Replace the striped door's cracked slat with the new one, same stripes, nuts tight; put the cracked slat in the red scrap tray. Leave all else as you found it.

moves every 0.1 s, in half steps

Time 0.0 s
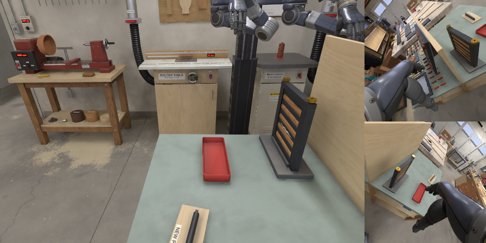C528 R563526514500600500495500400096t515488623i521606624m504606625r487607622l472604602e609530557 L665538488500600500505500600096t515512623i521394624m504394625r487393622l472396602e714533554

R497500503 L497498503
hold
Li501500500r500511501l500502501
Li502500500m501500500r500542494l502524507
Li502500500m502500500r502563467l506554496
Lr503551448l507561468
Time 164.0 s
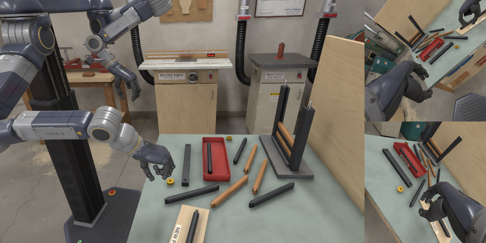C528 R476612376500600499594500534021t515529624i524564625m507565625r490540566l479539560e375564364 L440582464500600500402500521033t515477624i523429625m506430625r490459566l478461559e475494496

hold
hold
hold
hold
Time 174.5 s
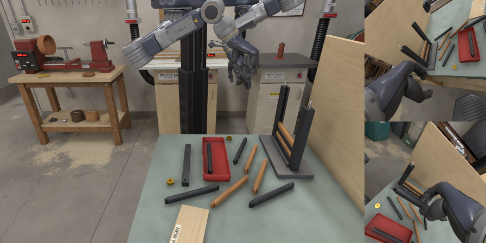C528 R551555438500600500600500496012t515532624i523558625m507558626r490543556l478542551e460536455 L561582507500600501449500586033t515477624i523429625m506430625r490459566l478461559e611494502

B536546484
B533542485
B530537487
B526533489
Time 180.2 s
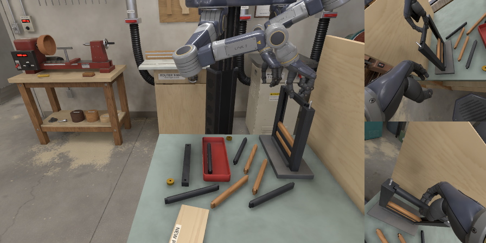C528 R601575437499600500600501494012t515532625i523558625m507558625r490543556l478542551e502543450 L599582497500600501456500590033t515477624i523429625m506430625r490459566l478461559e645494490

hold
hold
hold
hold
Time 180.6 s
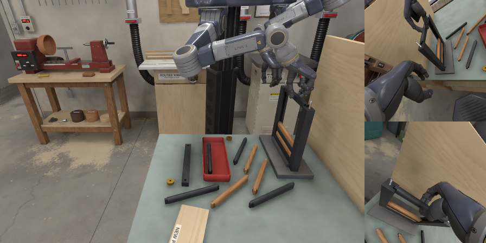C528 R601575437499600500600501494012t515532625i523558625m507558625r490543556l478542551e502543450 L599582497500600501456500590033t515477624i523429625m506430625r490459566l478461559e645494490

R501500504
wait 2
R500498503
hold
R500508503
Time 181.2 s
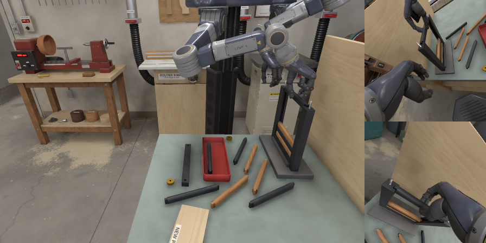C528 R601575437499600500600501494012t515532625i523558625m507558625r490543556l478542551e502544450 L599582497500600501456500590033t515477624i523429625m506430625r490459566l478461559e645494490

R500526503
R500548503e494522512
R500566503e495530517
R500576503e496536521
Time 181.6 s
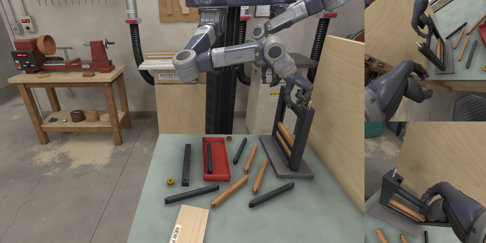C528 R601587437499600501600501494012t515532625i524558625m507558626r490543556l478542551e502548452 L599582497500600501456500590033t515477624i523429625m506430625r490459566l478461559e645494490

R500580503e499540524
R500582503e500538523
R500580503e502536522
R498568501e504530520
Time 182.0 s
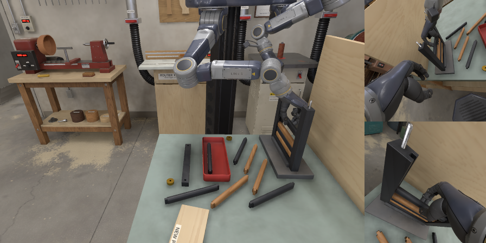C528 R601605437499600501600501494012t515532625i524558625m507558626r490543556l478542551e502556458 L599582497500600501456500590033t515477624i523429625m506430625r490459566l478461559e645494490

R500550503e504522515
R500530503e503512507
hold
hold
R500500503
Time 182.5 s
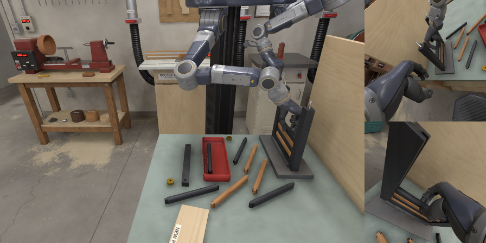C528 R601610437499600501600501494012t515532625i524559625m507558626r490543556l478542551e502560460 L599582497500600501456500590033t515477624i523429625m506430625r490459566l478461559e645494490

hold
Rt500510497i499496498m499494497
Rt500501500i500500501m500499500
R500498503t500498500i500501500m500501500
Rt500497500i500502500m500503500
R501488502t500496499i500503499m500504499
R501468502t500493500i500508500m500509500r500499502l500499501
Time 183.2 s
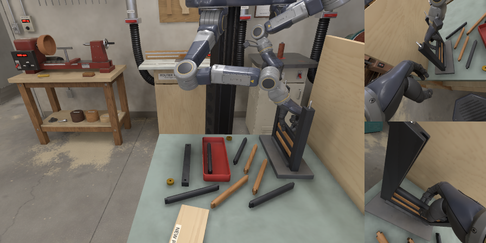C528 R601609437499600501600501494018t515528625i524561625m507562626r490543556l478542551e502559460 L599582497500600501456500590033t515477624i523429625m506430625r490459566l478461559e645494490

R495452504500502500500t500492500i500511500m500511500r500498506l501497503
R488448504500504500500r500499504l500499504
R471464505500506500500t500497500m499504500r500499503l500499503
R451494506499510498500r500499505l500499506e457500530
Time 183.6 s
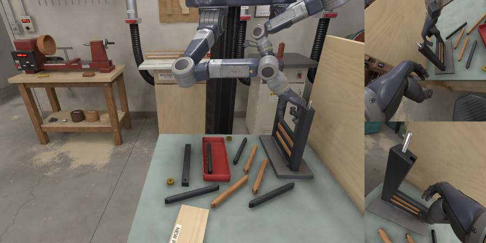C528 R598600437499600500600501491036t515521625i524572625m507572626r490541560l478540554e499556459 L599582497500600501456500590033t515477624i523429625m506430625r490459566l478461559e645494490

R432524498500516500500e445512550
R422546486500522500500r500500504l501500504e448522563
R426558465500524500500t500501500e461522557
R440562445500522500500r500500501
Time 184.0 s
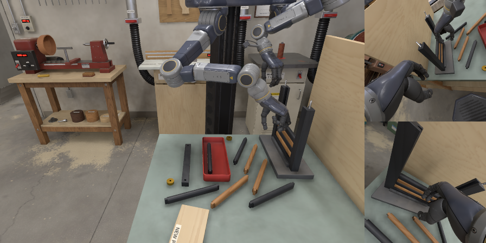C528 R584607435500600500598500479037t515521625i524572625m506572626r490540565l479539559e487560472 L599582498500600501456500590033t515477624i523429625m506430625r490459566l478461559e645494490

R452564428500522500500
R458564423498522501500
R460562425498522501500
R462558428498520501500
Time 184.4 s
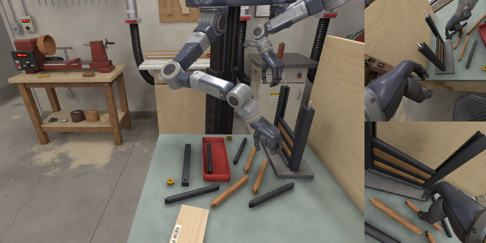C528 R572623417500600501592500461036t515522625i524572625m506572626r490540566l479539560e489564475 L599582497500600501456500590033t515477624i523429625m506430625r490459566l478461559e645494490

R467548440497518500500e517506489
R476534458499514498500
R487520474
R495506491498502501500
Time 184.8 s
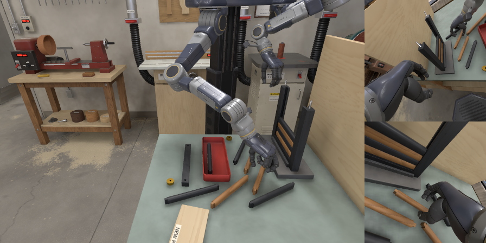C528 R567632406501600501588500452036t515522625i524572625m506572626r490540566l479539560e492565473 L599582497500600501456500590033t515477624i523429625m506430625r490459566l478461559e645494490

hold
hold
hold
R504514502500502500500t500506500i500495500m500494500
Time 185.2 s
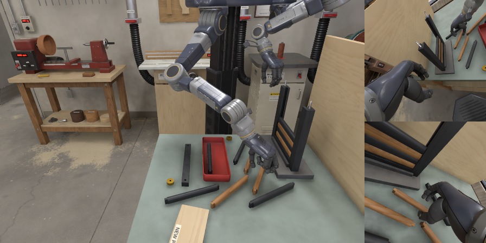C528 R567632406500600500587500451036t515522625i524572625m506572626r490540566l479539560e492565473 L599582497500600501456500590033t515477624i523429625m506430625r490459566l478461559e645494490

R508530501500504500500
R507536502500504500500i500495500m500494500
R504532502t500505500i500495500m500494500
R501518502t500505500i500495500m500494500
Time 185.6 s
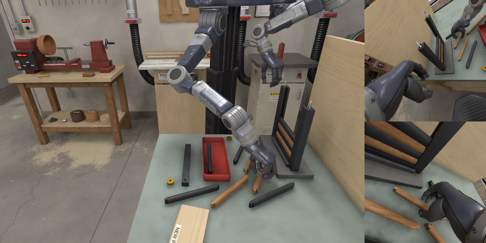C528 R568638406500600500586500449024t515527625i524567625m506566626r490540566l479539560e495568473 L599582497500600501456500590033t515477624i523429625m506430625r490459566l478461559e645494490

Rt500505500i500495500m500494500
Rt500505500i500494500m500494500
Rt500500499i500494500m500499500
Ri500494500m500499499
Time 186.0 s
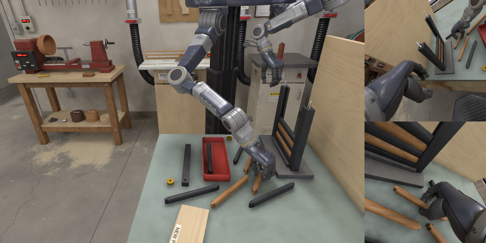C528 R568639406500600500586500449014t515531625i524560626m506560627r490540566l479539560e495568473 L599582497500600501456500590033t515477624i523429625m506430625r490459566l478461559e645494490

Rt500508498i500498499m500495498
Rt501517496i499496498m500492497r500501498l500500498
Rt502523493i498493497m499490496r500500497
Rt503522492i498491496m499489495l501500497
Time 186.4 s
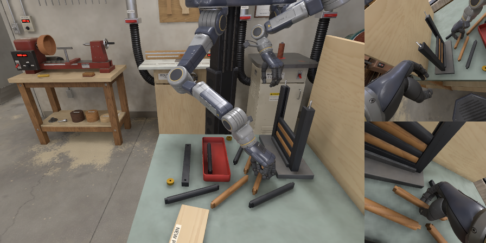C528 R568640406500600500586500449012t515533624i524560626m507560626r490541564l479539558e495568473 L599582497500600501456500590033t515477624i523429625m506430625r490459566l478461559e645494490

Ri498490496r500500497
R500494503t502521493m499488495r500500497l501501498
R501478504l500500498
R503456503r500500497l500500498
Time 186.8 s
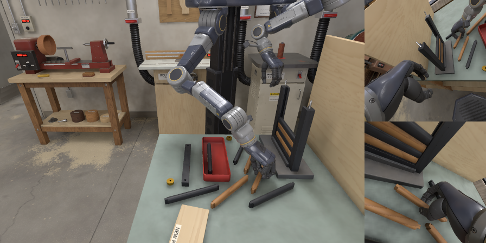C528 R568638406500600500586500449012t515533624i523560625m506559626r491540561l479540555e495568473 L599582497500600501456500590033t515477624i523429625m506430625r490459566l478461559e645494490

R501428502e477474488
R498406501r500501497l500501498e472464484
R500396503e473460483
R503392503e478458482
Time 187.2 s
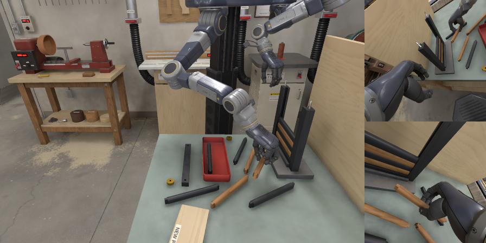C528 R568619406500600500586500449012t515533624i523560625m506559626r491541558l479540553e489561471 L599582497500600501456500590033t515477624i523429625m506430625r490459566l478461559e645494490

R503390503r499501498l500501498e480456478
R503390503e483454475
R503390503e487452474
R503390503t501521493r500502499e490450475
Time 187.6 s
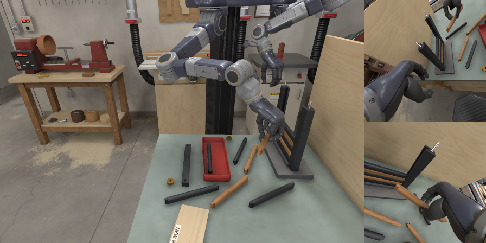C528 R568596406500600500586500449012t515533624i523560625m506559626r490542556l478541551e485551466 L599582497500600501456500590033t515477624i523429625m506430625r490459566l478461559e645494490

R504392505e494448474
R506392508501498502500e497444471
R514392514501494504500e504440466
R523396522502492506500e513436462
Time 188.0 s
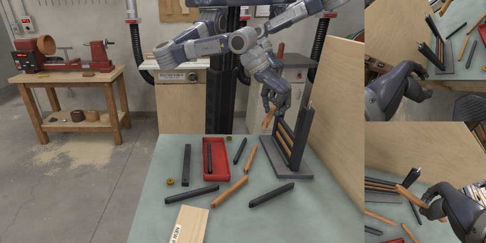C528 R569572407499600500587501451012t515533625i523560625m506559626r490543556l478541551e484539460 L599582497500600501456500590033t515477624i523429625m506430625r490459566l478461559e645494490

R538408534503488510500e523434458
R552420545503482513500e538432454
R568444558505476516500
R578468568506474521500
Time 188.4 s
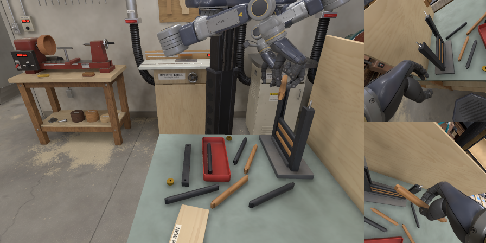C528 R579555416489599502592511463012t515533625i523560625m505559626r490543556l478541551e492525450 L599582497500600501456500590033t515477624i523429625m506430625r490459566l478461559e645494490

R582484573508472522500
R581496571508472522500e591460457
R571510563505474519500e583472469
R558524556504480515500e572490478
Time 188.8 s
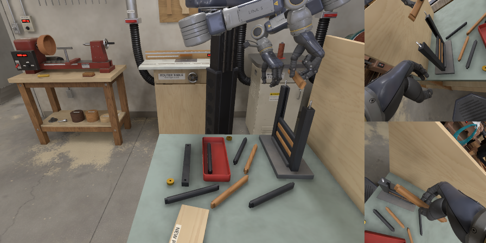C528 R595554431472596503595528483012t515533625i523560625m505559626r490543556l478541551e511517442 L599582497500600501456500590033t515477624i523429625m506430625r490459566l478461559e645494490

R541546541503486510500e554510487
R526562526502490506500t500520493m500488494
R513558513
R505544506501498502500
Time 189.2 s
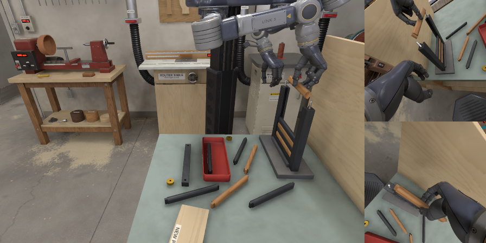C528 R602566436466594502594534491011t515533625i523560625m506559626r490543556l478541551e518521440 L599582497500600501456500590033t515477624i523429625m506430625r490459566l478461559e645494490

R501524504
hold
hold
hold
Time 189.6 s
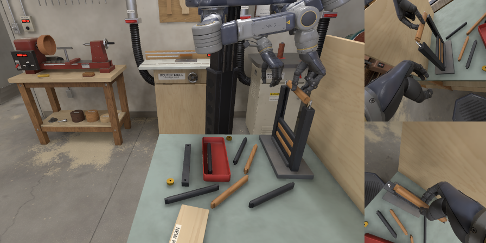C528 R602569437466594502594534492011t515533625i523560625m506559626r490543556l478541551e518523440 L599582497500600501456500590033t515477624i523429625m506430625r490459566l478461559e645494490

R501498502497500500500
R501502502497496500500
R500506503497494500500
R500506503500494500500
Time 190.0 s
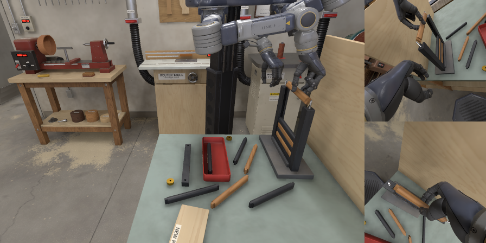C528 R602570437466594500594534494011t515533625i523560625m506559626r490543556l478541551e518523440 L599582497500600501456500590033t515477624i523429625m506430625r490459566l478461559e645494490

R501504502500496500500
R501504502497498500500
R500504503
R499504506500500500500
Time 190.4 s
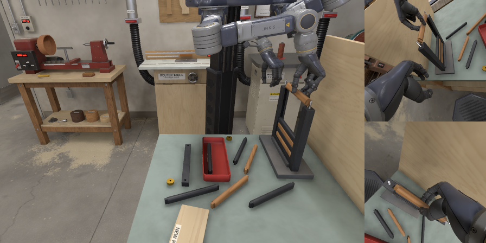C528 R602571436466594499594534495011t515533625i523560625m506559626r490543556l478541551e518524440 L599582497500600501456500590033t515477624i523429625m506430625r490459566l478461559e645494490

R499502506
R499502508
R499502508503500500500
R499502506504500499500
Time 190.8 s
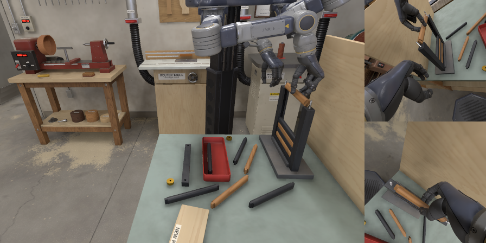C528 R602572437466594500594534496011t515533625i523559625m506559626r490543556l478541551e518524440 L599582497500600501456500590033t515477624i523429625m506430625r490459566l478461559e645494490

R501500504504500499500
R501502504503500500500
R503502503
R506502501
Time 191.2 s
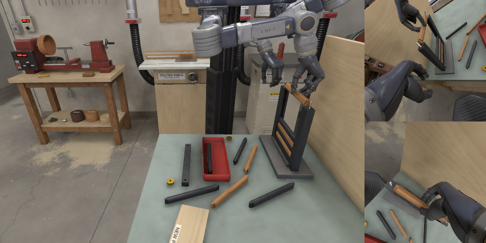C528 R602572437466594502594534496011t515532625i523559625m506559626r490543556l478541551e518525440 L599582497500600501456500590033t515477624i523429625m506430625r490459566l478461559e645494490

R506502501500500497500i499491497
R504498502499500493500
R501496502497500487500e478506505
R496498501496500480500
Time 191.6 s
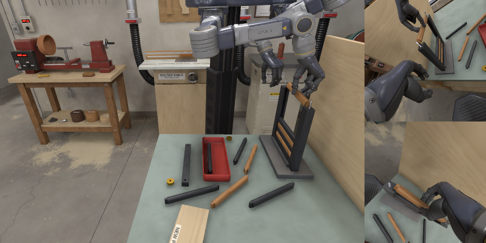C528 R603572437473596501596527496012t515532625i524559625m506559626r490543556l478541551e516526441 L599582497500600501456500590033t515477624i523429625m506430625r490459566l478461559e645494490

R491498502496500473500
R491500502496500470500
R491502502497500471500
R490506500497500474500
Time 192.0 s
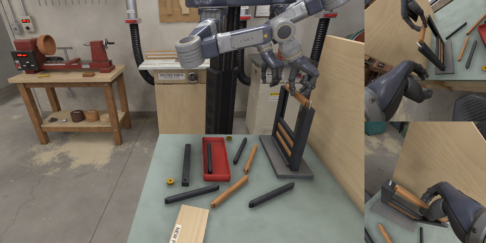C528 R601573437495600499600505496012t515532625i524559625m506559626r490543556l478541551e505535446 L599582497500600501456500590033t515477624i523429625m506430625r490459566l478461559e645494490

R494508502498500481500
R497510503
R500508503
hold
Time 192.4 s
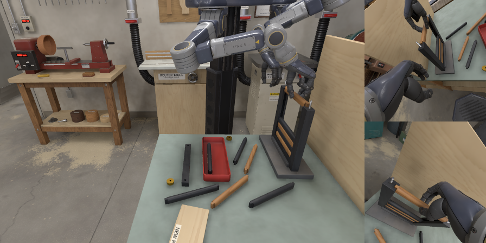C528 R601575437501600498600499496012t515532625i524559625m506559626r490543556l478541551e500540450 L599582497500600501456500590033t515477624i523429625m506430625r490459566l478461559e645494490

hold
hold
R500520503
R501544502503500500500e501518507
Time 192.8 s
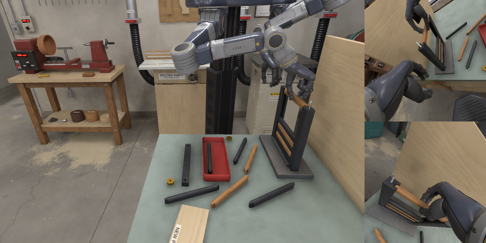C528 R601578437501600499600499496012t515532625i524559625m506559626r490543556l478541551e500541450 L599582497500600501456500590033t515477624i523429625m506430625r490459566l478461559e645494490

R500568500e498530514
R498582501502500499500e498540520
R498588501502500499500
R500586500503500500500
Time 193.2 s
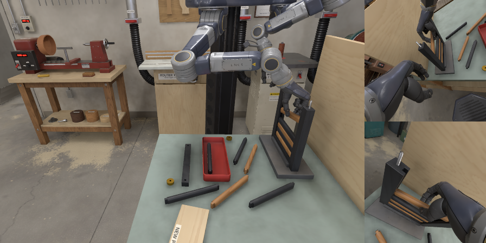C528 R601596437501600501600499496012t515532625i524559625m506558625r490543556l478541551e500549454 L599582497500600501456500590033t515477624i523429625m506430625r490459566l478461559e645494490

R500570500503500500500
R500548503
R498524501
R500508503
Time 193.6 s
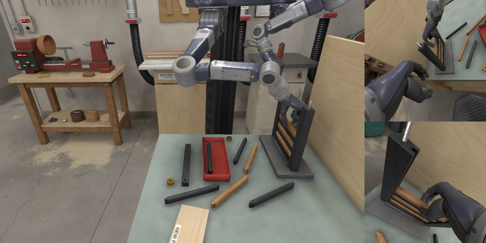C528 R601605437501600502600499496012t515532625i524559625m506559626r490543556l478541551e501555457 L599582497500600501456500590033t515477624i523429625m506430625r490459566l478461559e645494490

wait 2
R500498503t500516495i499494498m499491496
Rt500505499i500498500m500497499
Rt500499500i500501500m500501500
R500494503t500498500i500502500m500502500
R500478503t500497500i500503500m500503500
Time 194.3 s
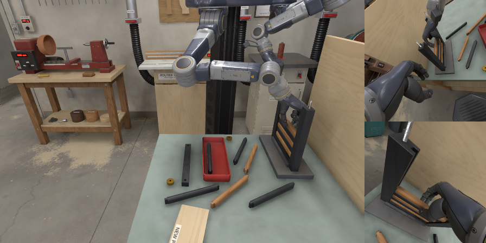C528 R601604437501600502600499496016t515530625i524561626m506561626r490543556l478541551e501555457 L599582497500600501456500590033t515477624i523429625m506430625r490459566l478461559e645494490

R500460503t500496500i500504500m500504500e497478487
R495450504500502500500t500490499i500511499m500512499r500498504l500500503e493472488
R485452504500506500500t500492499i500509499m500510499l500499503e485478497
R467474506500512500500t500495500i500506500r500498507l501498506e469494515
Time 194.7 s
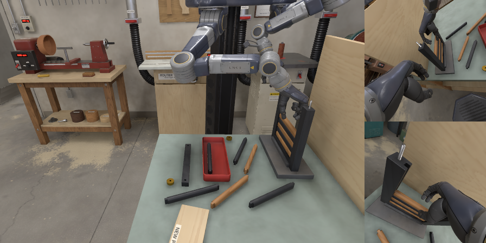C528 R599595437501600502600499494033t515523624i524570625m506571625r490542559l478541553e498550455 L599582497500600501456500590033t515477624i523429625m506430625r490459566l478461559e645494490

R448502506500518500500r500500504l500499503e454508535
R426526501500524500500r500500502l500500503e440518556
R411540492500530500500r500500502l500500502e435522573
R407542477500534500500
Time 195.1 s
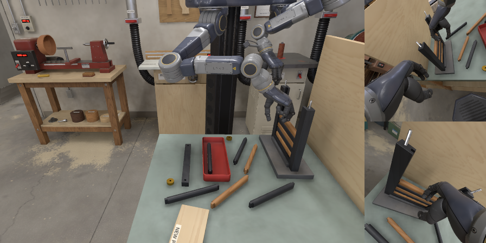C528 R584600436501600502597499476036t515521625i524572625m506573625r490541563l478540557e486553467 L599582497500600501456500590033t515477624i523429625m506430625r490459566l478461559e645494490

R409536460498532501500r500500502
R411534451500532503500r500500502l500500501
R413534447500532503500e472504545
R413534447500532503500r500499501e479502540
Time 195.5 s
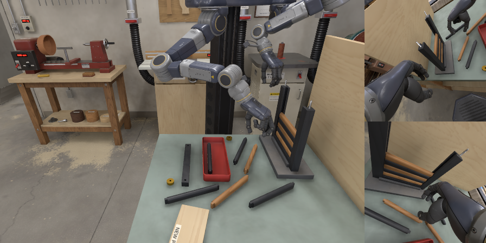C528 R564608426501600501588499453036t515521625i524572625m506573625r490541565l478540559e477556481 L599582497500600501456500590033t515477624i523429625m506430625r490459566l478461559e645494490

R412532445498532501500l501499501e485504535
R413532447500532500500e490508532
R413532447500534500500e493508523
R415530445498534501500
